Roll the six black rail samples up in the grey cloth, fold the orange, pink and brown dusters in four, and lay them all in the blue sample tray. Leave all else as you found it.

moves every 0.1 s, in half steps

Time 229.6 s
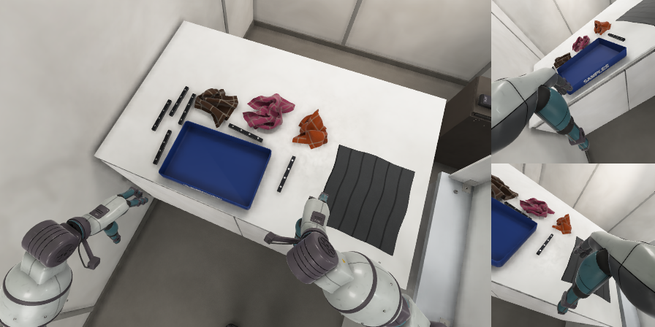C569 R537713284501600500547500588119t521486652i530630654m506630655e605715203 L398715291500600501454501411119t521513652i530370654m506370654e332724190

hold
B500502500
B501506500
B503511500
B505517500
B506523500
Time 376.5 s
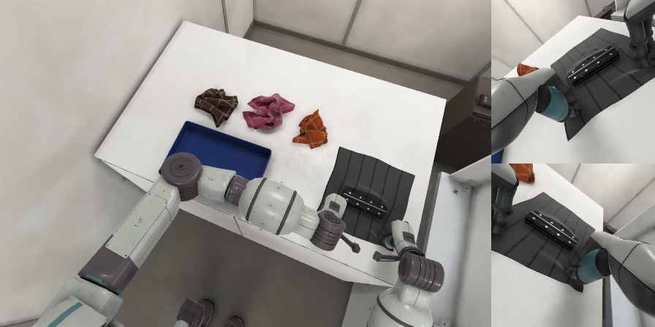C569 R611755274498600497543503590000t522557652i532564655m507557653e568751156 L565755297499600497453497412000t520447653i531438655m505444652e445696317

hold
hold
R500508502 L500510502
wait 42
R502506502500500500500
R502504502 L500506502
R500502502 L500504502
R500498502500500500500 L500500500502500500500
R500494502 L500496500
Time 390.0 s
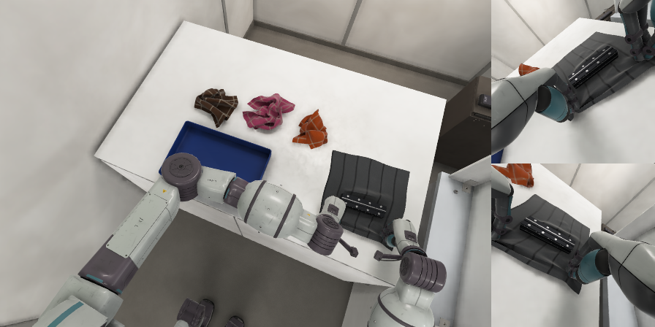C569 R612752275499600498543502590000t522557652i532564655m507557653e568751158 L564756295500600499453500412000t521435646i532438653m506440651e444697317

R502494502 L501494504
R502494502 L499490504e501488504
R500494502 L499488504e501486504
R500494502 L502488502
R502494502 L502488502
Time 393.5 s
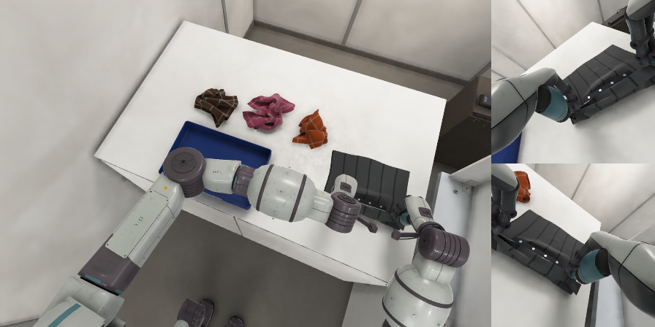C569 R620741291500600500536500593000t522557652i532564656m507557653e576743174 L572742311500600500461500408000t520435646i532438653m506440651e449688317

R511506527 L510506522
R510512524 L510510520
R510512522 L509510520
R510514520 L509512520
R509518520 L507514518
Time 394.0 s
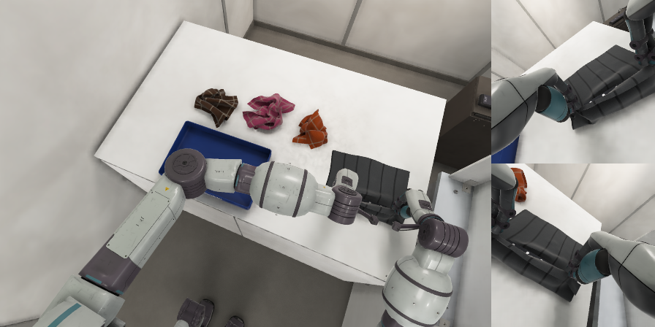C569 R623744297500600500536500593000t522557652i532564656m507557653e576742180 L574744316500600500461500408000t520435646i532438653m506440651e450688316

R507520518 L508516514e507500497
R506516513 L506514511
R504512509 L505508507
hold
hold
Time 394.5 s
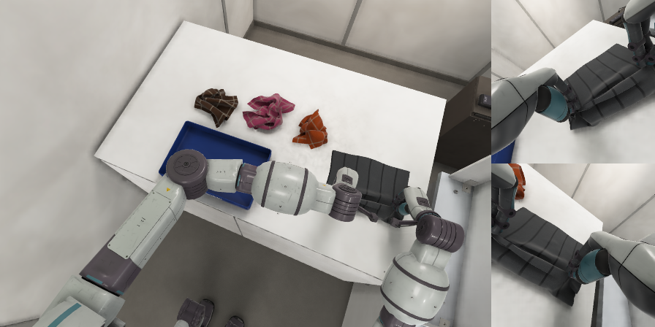C569 R624747300500600500536500593000t522557652i532564656m507557653e576742182 L575747318500600500461500408000t520435646i532438653m506440651e451689316

L500500502
hold
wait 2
R502502502 L500502500
R502504502 L502504502
R501506504 L501506504
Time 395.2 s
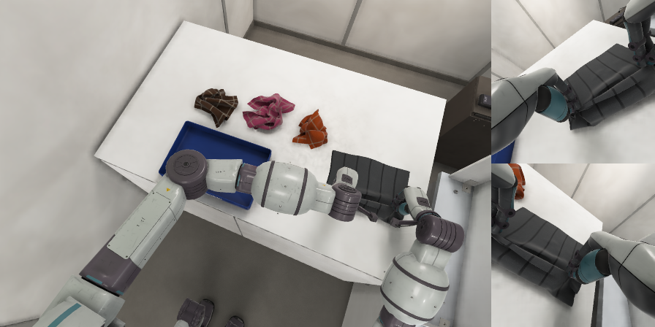C569 R624748300500600500536500593000t522557652i532564656m507557653e576742182 L575747318500600500461500408000t520435646i532438653m506440651e451689316

R501508504 L501508504
R503510507 L501510504
R503510505 L503510505
R501508504 L503508505
hold
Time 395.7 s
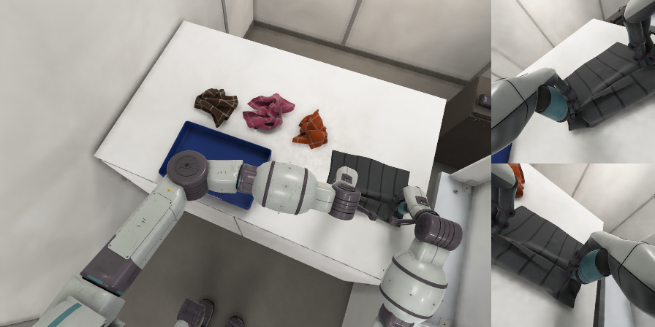C569 R625750301500600500536500593000t522557652i532564656m507557653e575742182 L576749319500600500461500408000t520435646i532438653m506440651e451690315

R500502502 L500502502
hold
hold
hold
hold
R502502502t503526488i496478490m500495497 L502502502t504488493i497516492m501505498
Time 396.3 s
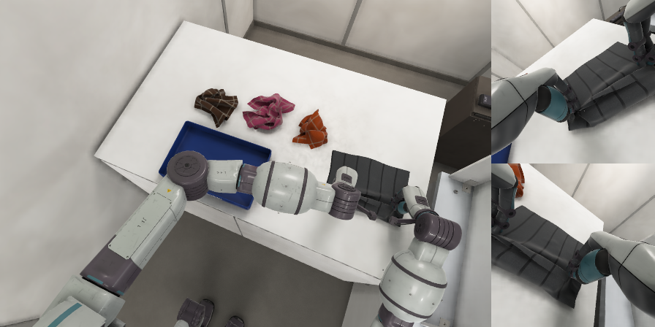C569 R625750301500600500536500593000t522557652i532564656m507557653e575743183 L576749320500600500461500408000t520435646i532438653m506440651e451690315

R503502505t501505496i497494497m499509501 L501502504t502506501i497502498m500492501
R503502507t500482501i499515501m499526504 L503502507t500528506i497483502m500481503
R502502509t500472501i500518499m499531504 L502500509t500536508i496475504m499474504
R502502509t500474503i500517500m499525503 L503500507t501535508i499481502m500478504
R503502507t500484501i499512499 L503502507t501535509i500483502m500482504
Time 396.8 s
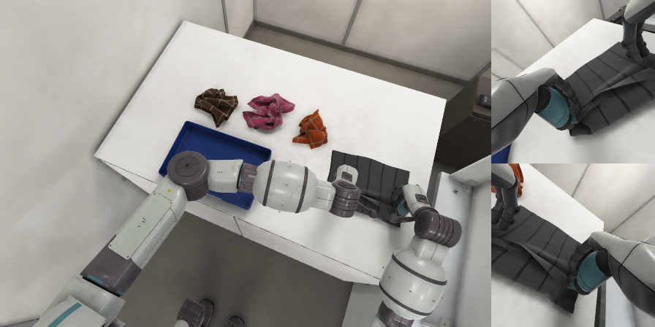C569 R625750303500600500536500593027t522535653i532581655m506585656e575742184 L576750321500600500461500408020t521460652i532420655m506419654e451690315

R501500506m500501498 L503502507i498494500m500495500
R501500506t500498500 L503502507i498496500
R503500507 L501500506
R503502507 L501500506
R503500507 L502500509
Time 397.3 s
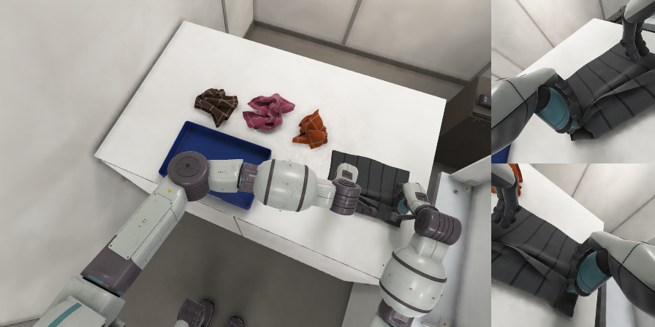C569 R626751305500600500536500593036t521530653i530586655m506586654e575742186 L577750323500600500461500408037t522470653i530414654m506414654e451690315

R503500507 L503502507
R503500507 L503502507
R501502506 L503502507
R502502509 L504500509
R504500511 L504500511
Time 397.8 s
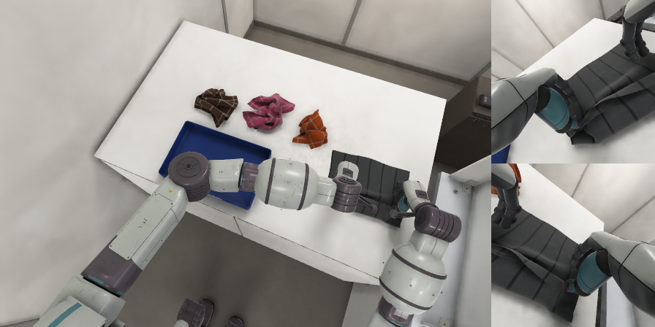C569 R626751306500600500536500593036t521530653i530586655m506586654e575741187 L578750325500600500461500408037t522471653i530414654m506414654e452691315

R504498513 L504498513e504490501
R506498513 L505498515
R506498513 L505496515
R506498513 L506498513
R504494513 L506492513
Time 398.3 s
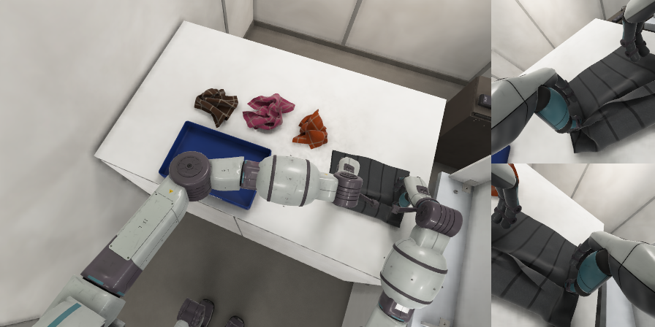C569 R628750310500600500536500593036t521530653i530586655m506586654e575740191 L579750329500600500461500408037t522471653i530414654m506414654e453689315

R504488513 L506488513
R504482511 L504484509
R503478507 L503480507
R501478504 L501478504
R501480504 L501480504
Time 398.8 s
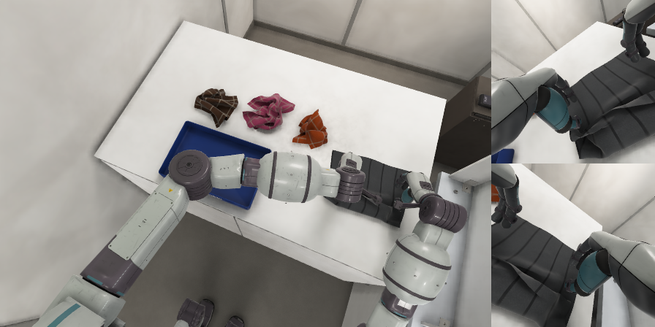C569 R629746312500600500536500593036t521530653i530586655m506586654e577737194 L580745331500600500461500408037t522471653i530414654m506414654e453687315

R501486504 L502488502
hold
hold
hold
hold
R489498494500492500500t500496500i500503500m500503500 L504496489500506500500t500504500i500496500m500496500
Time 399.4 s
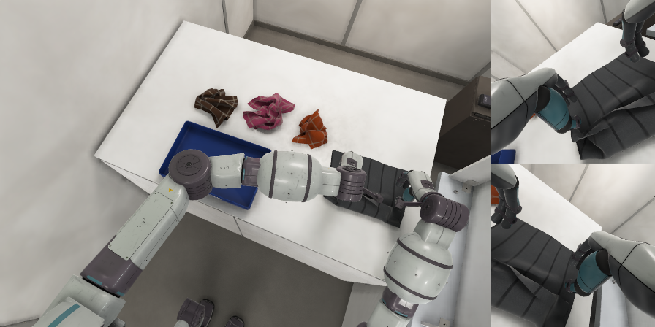C569 R629745312500600500535500594036t521530653i530586655m506586654e577736195 L580744331500600500461500408037t522471653i530414654m506414654e454686315

R476494487500484500500t500493500i500507500m500507500 L508494477500512500500t500507500i500493500m500493500
R460488476500478500500t500490500i500510500m500510500 L516490460500520500500t500510500i500490500m500490500e504490501
R449486470500472500500t500490500i500510500m500510500 L520488449500524500500t500510500i500491500m500490500
R446486464500472500500 L517486440500524500500i500494500
R449490458500474502500 L509490439500522500500
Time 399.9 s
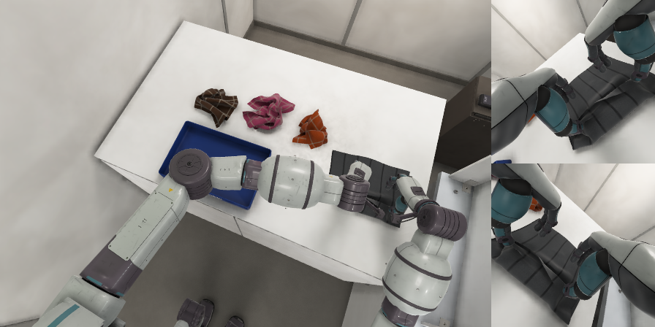C569 R617742306501600501515499599060t521518653i530599655m506599654e577738188 L584741319500600500445500417061t521482653i530402654m506401654e454685315

R461494448498484502500e498516457 L497494438500514500500
R470500442 L483500438e493502505
R475504436 L477502437e491502504
R477504437500500502500 L475502438e493504503
R479506439 L476504441498500502500e498508500
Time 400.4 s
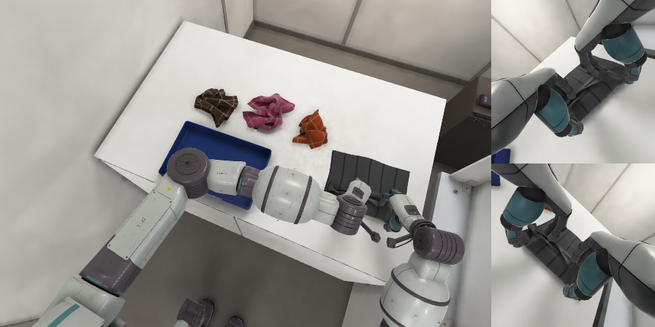C569 R610742291501600501510499600061t521517653i530599655m506599654e576743174 L580741303501600501441501419062t521483653i530401654m506400654e453686316

R482510446 L479510447e498512498
R488514465 L488514467e500510498
R495518485 L495520485
R498522498 L499522496
R500522500 L500520500
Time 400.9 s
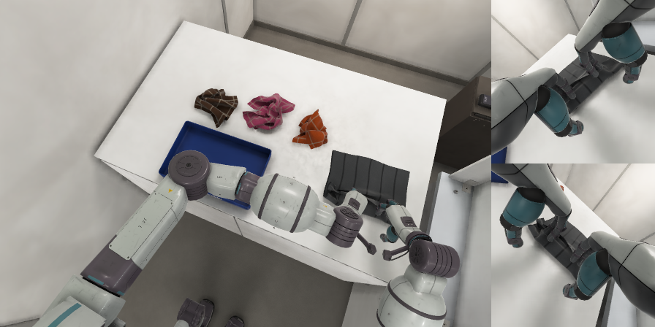C569 R607746285500600500510500600061t521517653i530599655m506599654e574746166 L577745297500600500441500419062t522483653i530401654m506400654e452689315

R500518498 L500516500
R498512498 L500512498
hold
R500502500 L500502500
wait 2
R500500502 L499500504
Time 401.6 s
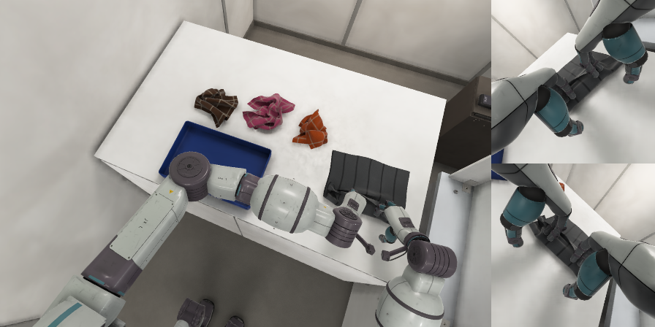C569 R607748284500600500510500600061t521517653i530599655m506599654e573746165 L577747297500600500441500419062t522483653i530401654m506400654e452690315

R501500506 L501502506
R502502509 L502502509
R504502511 L506502511
R506502513 L506502513
R506502513 L506500513
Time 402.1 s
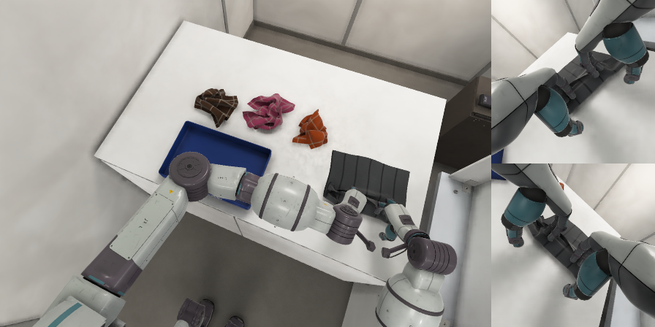C569 R608748286500600500510500600061t521517653i530599655m506599654e574746167 L578748299500600500442500419062t522483653i530401654m506400654e452691315

R506502513 L504500511
R504500513 L504500513
R504498513 L504500513
R504500513 L506500513
R506500513 L506500513e502492500
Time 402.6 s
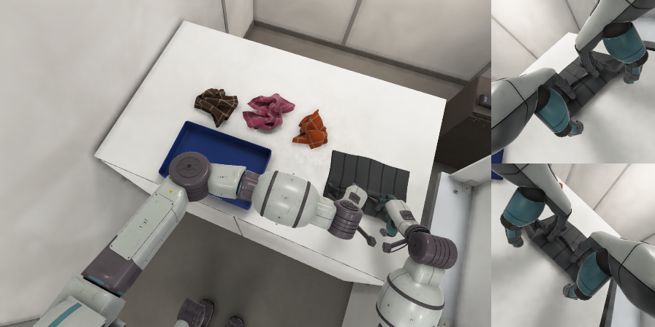C569 R609748290500600500510500600061t521517653i530599655m506599654e574745170 L579748302500600500441500419062t522483653i530401654m506400654e452690315

R506500513 L506500513
R506498513 L506500513
R504500513 L504500511
R506500513 L504500513
R506500511 L506500513
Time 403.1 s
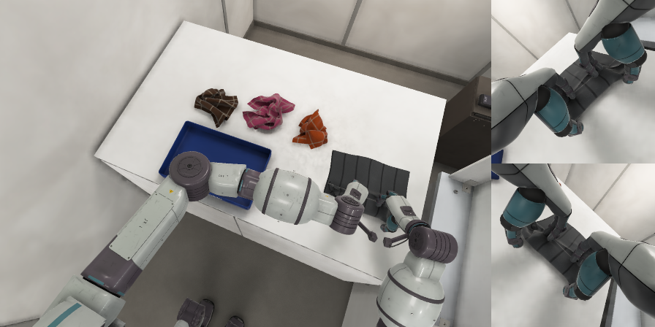C569 R611748293500600500510500600061t521517653i530599655m506599654e575744174 L581748306500600500441500419062t522483653i530401654m506400654e453689315

R506502511 L506502513
R504504513 L504502511
R504506513 L504506511
R502506511 L504508511
R502510509 L504510509
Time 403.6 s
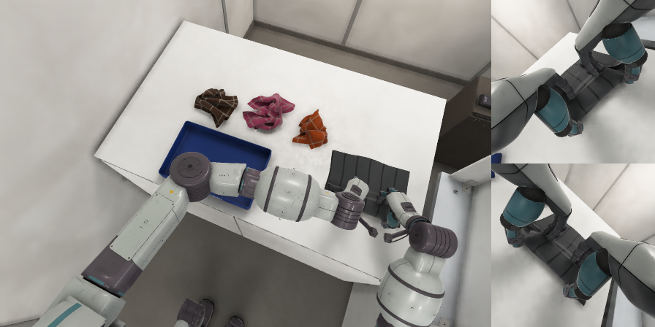C569 R612749296500600500510500600061t521517653i530599655m506599654e575744176 L582749309500600500441500419062t522483653i530402654m506400654e453690314

R503512507 L503514507
R503514505 L501514504i500499500
R501514504 L500518502
R502518502i499500500 L500520502
R502520502 L502520502
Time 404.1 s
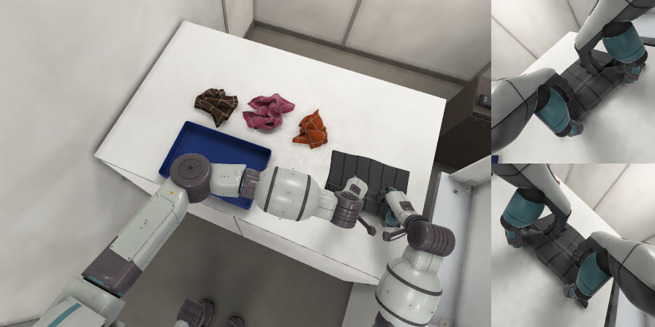C569 R612752297500600501510499600062t521517653i530599655m506599654e574745177 L582752310500600500442500419063t521483653i530400654m506400654e453692314

R502518500 L502514500e502502498
R500508500 L500508498i500501501e502496500
hold
hold
Ri501500500 Li500502500
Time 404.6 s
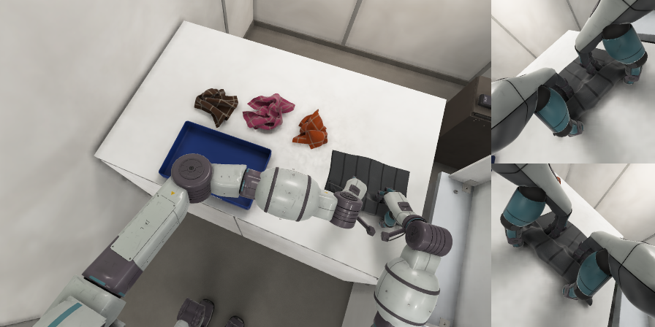C569 R612754297500600500510500600062t521517653i529599655m506599654e573745176 L582754310500600500442500419063t521483653i530400655m506400654e453692314

hold
hold
R500494500 L500496500
R502488502 L500488502
R501480504 L501480504i500501499
R501474504 L501474504i500501499
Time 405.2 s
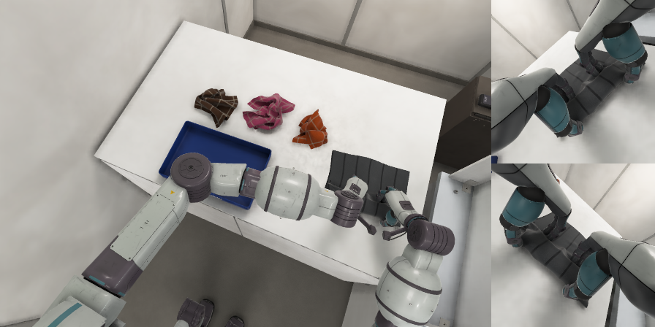C569 R613751298500600500510500600062t521517653i530600655m506599654e574744177 L582751311500600500441500419062t521483653i530402655m506400654e453691314

R501472504 L503472505
R505472507500502500500 L501470506500498500500i500499500
R514474515500506500500 L498474520500494500500
R526478523500512500500 L495478536500490500500
R537482531500518500500 L493482550500484500500e497484506
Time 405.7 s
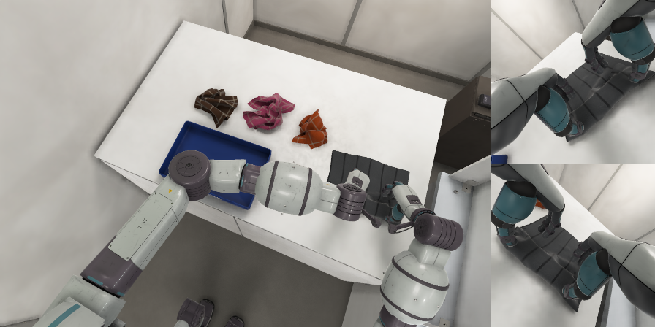C569 R616745301500600500516500599062t521517653i530600655m506599654e576741182 L582744316500600500445500416062t521483653i530401654m506400654e453688315

R542486536500522500500 L492484555500482500500e501482504
R546486539500522500500 L491486559500480500500e502486502
R544486537500522500500 L491486557500480500500e500490502
R537488531500518498500 L493490548502484500500
R526494523500514498500 L493492535502488500500
